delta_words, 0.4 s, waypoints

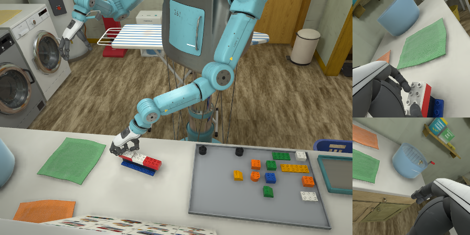R -456 511 995, 0 100 0, -73 0 -69, 96, tips 15 -12 123, 21 106 124, 4 106 125. L -226 747 611, -2 100 -1, 93 2 35, 16, tips 18 -26 105, 18 -68 106, 7 -45 63. Base. Camera 794, -3 68 73, 100 5 0

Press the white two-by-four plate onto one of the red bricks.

R left 1 near 2 tipaway 0 L up 3 tipaway 1 tipright 1 open 2t500501500i500499500m500500500 B500500500
